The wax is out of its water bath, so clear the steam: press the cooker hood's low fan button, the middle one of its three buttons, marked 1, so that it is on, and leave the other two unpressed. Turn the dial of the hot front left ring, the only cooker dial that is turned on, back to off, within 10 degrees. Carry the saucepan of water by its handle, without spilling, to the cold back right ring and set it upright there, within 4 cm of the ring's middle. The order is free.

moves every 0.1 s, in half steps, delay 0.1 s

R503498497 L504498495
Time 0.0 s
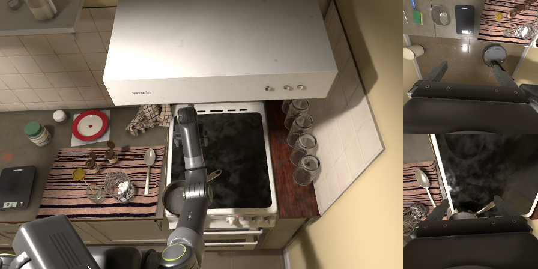C559 R475801417500600500600500500110e483772349 L275698356500600500600500500110e298657287

R503494497 L504492495
R503480497e497478503 L504480495e505478509
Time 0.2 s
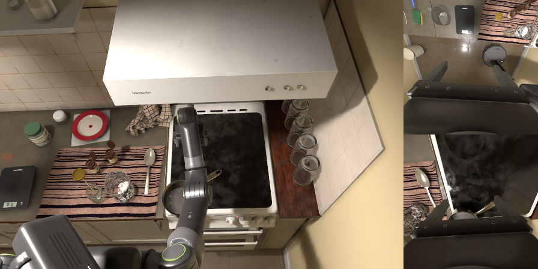C559 R475800417500600500600500500110e483772349 L275697356500600500600500500110e298657287

R503468497e497462503 L504468495e504464508
R503466497e497460503 L502466494e502464507
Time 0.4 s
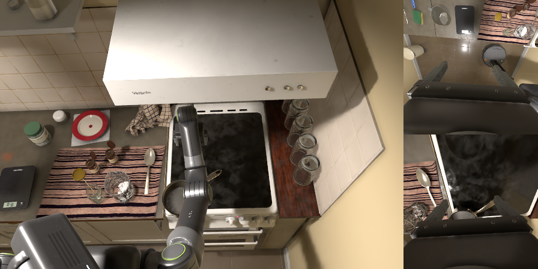C559 R475796417500600500600500500110e483769349 L275694356500600500600500500110e298653287

R501478496e497474503 L502478494e504474508
hold
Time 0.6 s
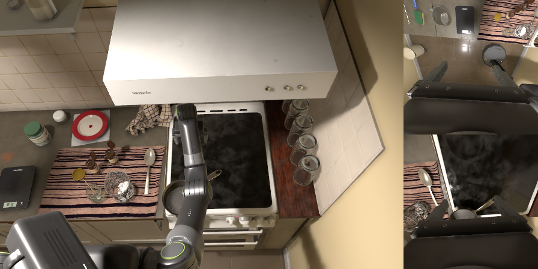C559 R475794417500600500600500500110e483766349 L275691356500600500600500500110e297651287

hold
L504498498
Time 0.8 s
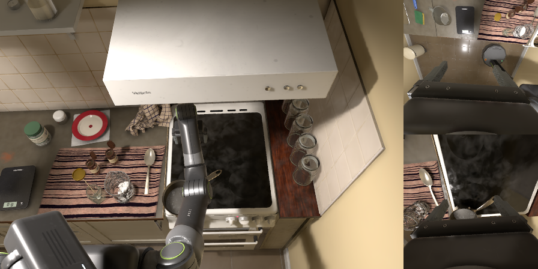C559 R474794417500600500600500500110e483766349 L275692356500600500600500500110e297651287

hold
hold
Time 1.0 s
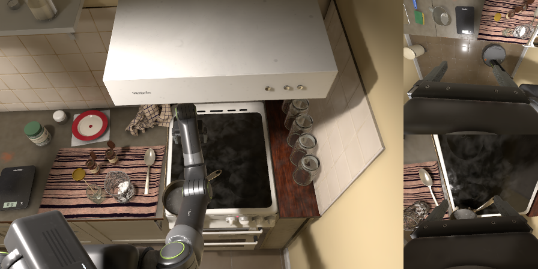C559 R474794417500600500600500500110e483766349 L275691356500600500600500500110e298650287

R514518502502510507460
R526538503503522515460
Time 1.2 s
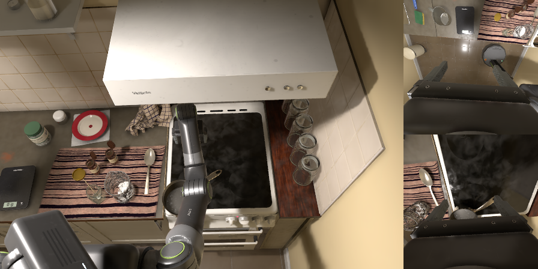C559 R475796418498600500600502497110e485766349 L275691356500600500600500500110e298650287

R536546494495532519460
R543546484485540521500
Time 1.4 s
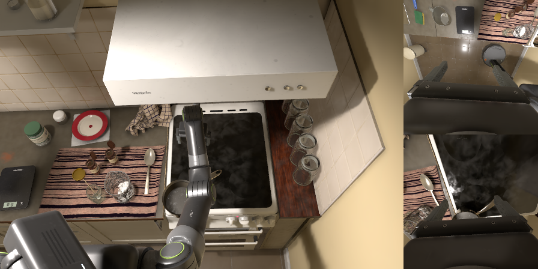C559 R479801418491600499598509485110e489767347 L275691356500600500600500500110e298650287

R547544469478544520500
R548540459472546521460
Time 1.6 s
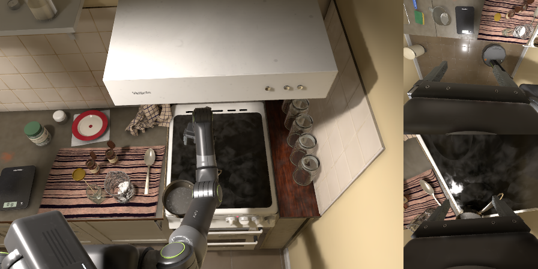C559 R484806415483598493593514467087e495766346 L275691356500600500600500500110e298650287

R544536454470546520463
R542532449470546520500
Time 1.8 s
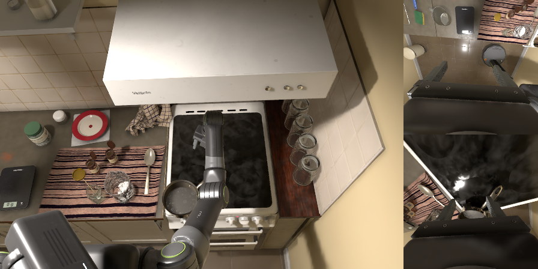C559 R489811410473595485585516449058e500766345 L275691356500600500600500500110e298651287

R538532443467544517500
R530530439464540514500
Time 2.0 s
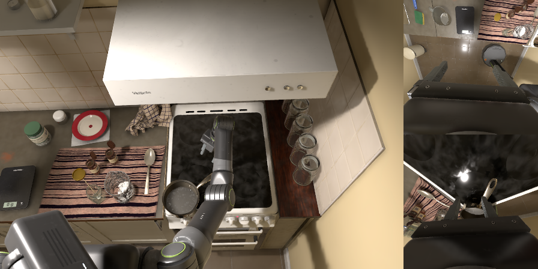C559 R493814404464591479573514433050e505766342 L275691356500600500600500500110e297651287

R518530442464532512500
R506528450468522510500
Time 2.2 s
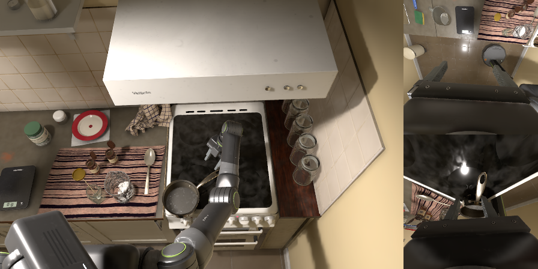C559 R495818398456585472563507423050e507767341 L275691356500600500600500500110e298651287

R494524461477512509500
R486520473486504507500
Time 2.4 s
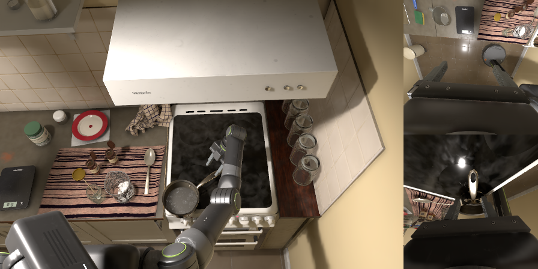C559 R495821394451581466559501419050e507767340 L275691356500600500600500500110e298650287

R492512485495500503500
R498502493
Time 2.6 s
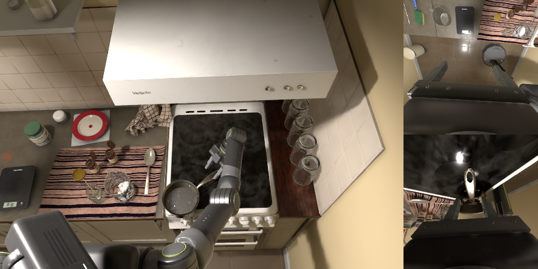C559 R494823392450579464558500419050e506768340 L275691356500600500600500500110e298650287

hold
hold
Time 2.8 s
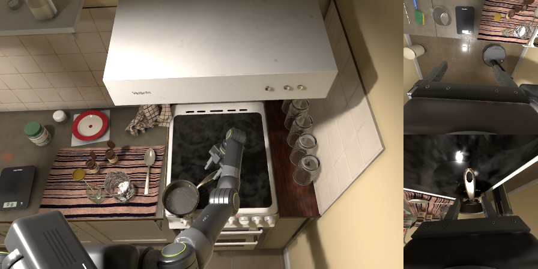C559 R494822392450579464559500419050e506768340 L275691356500600500600500500110e298650287

hold
hold
R501498496
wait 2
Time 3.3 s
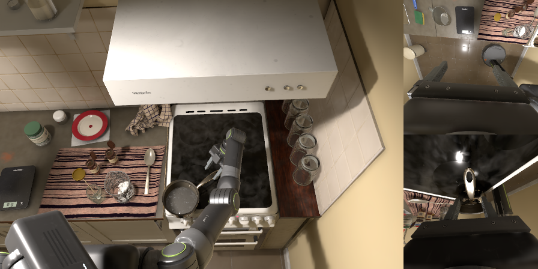C559 R494823392450579464559500419050e506768340 L275691356500600500600500500110e298651287

hold
R489506485
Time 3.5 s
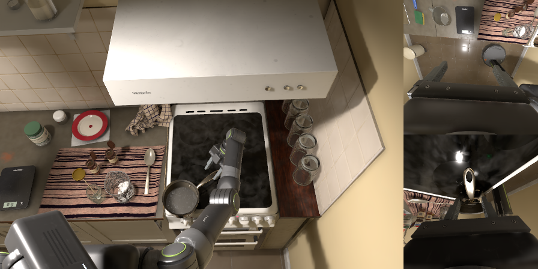C559 R494823392450579464559500419050e506768340 L275691356500600500600500500110e298651287

R475518477
R465526470499502502500
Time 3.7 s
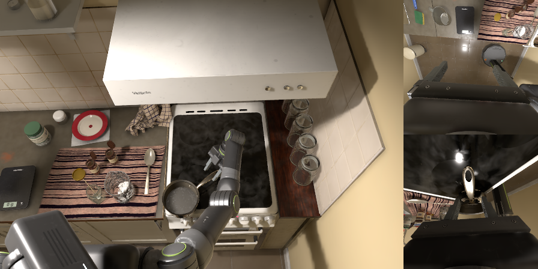C559 R491825390450579464559500419050e506771337 L275691356500600500600500500110e298651287

R460528469
R462532468
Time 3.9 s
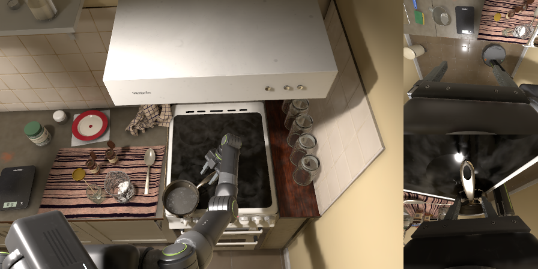C559 R487828386450579464558500418050e504775334 L275691356500600500600500500110e298651287

R463534469
R469534474
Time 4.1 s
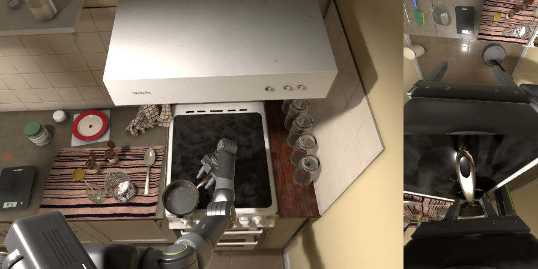C559 R482832383450579464558500418050e502779330 L275691356500600500600500500110e298650287

R479532482
R488524487
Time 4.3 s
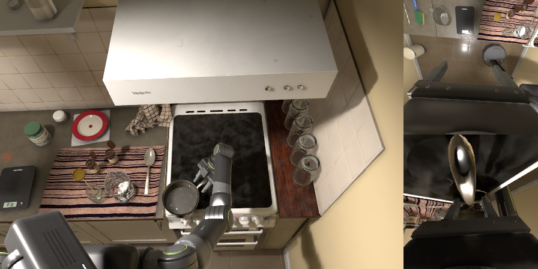C559 R480836381450579464558500418050e500781329 L275691356500600500600500500110e298650287

R492516491
hold
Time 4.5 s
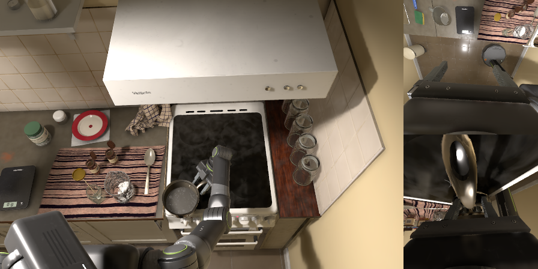C559 R478838380450579464558500418050e499782328 L275691356500600500600500500110e298650287

hold
R503498497500500500460
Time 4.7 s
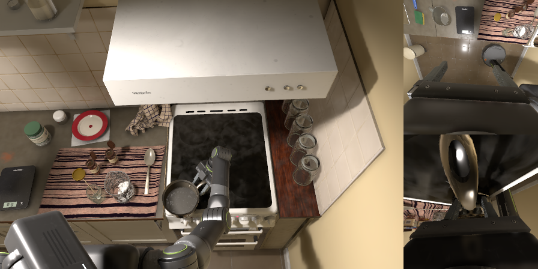C559 R478838380450579464558500418050e499782328 L275691356500600500600500500110e298650287

R503500497500500500460
R501500498500500500460
R501498498500500500460
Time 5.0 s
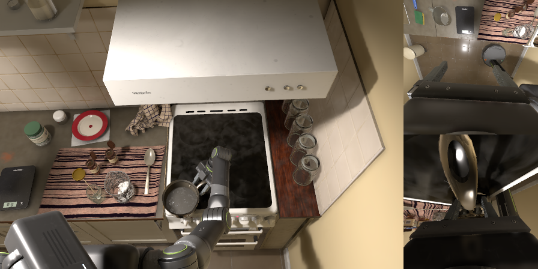C559 R478838380450579464558500418039e499782328 L275691356500600500600500500110e298650287

R500498497500500500468
hold
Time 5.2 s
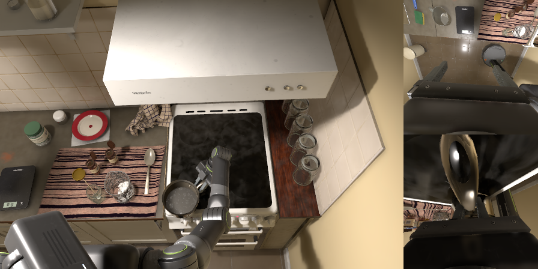C559 R478838381450579464558500418018e499782328 L275691356500600500600500500110e298650287

hold
R503498497
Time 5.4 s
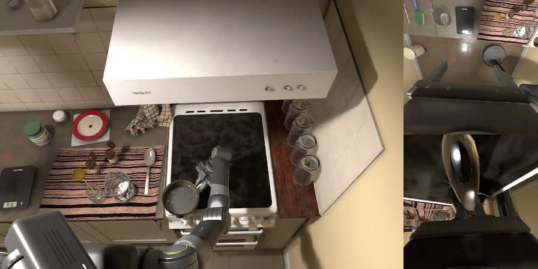C559 R478838381450579464558500418017e499782328 L275691356500600500600500500110e298650287

hold
hold
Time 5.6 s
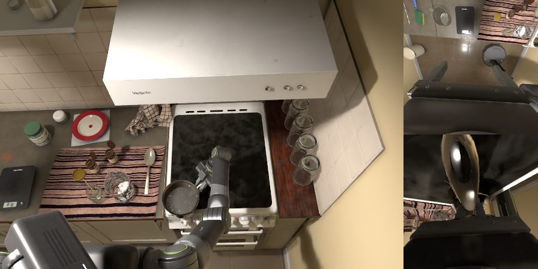C559 R478838381450579464558500418017e499782328 L275691356500600500600500500110e298650287

hold
hold
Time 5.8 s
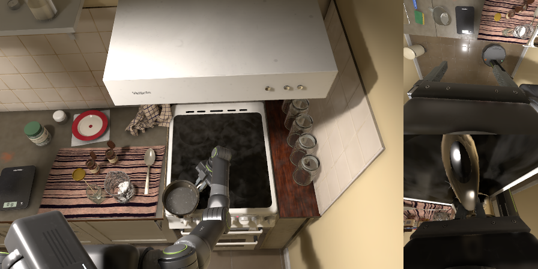C559 R478838381450579464558500418017e499782328 L275691356500600500600500500110e298650287

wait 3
R504498495
hold
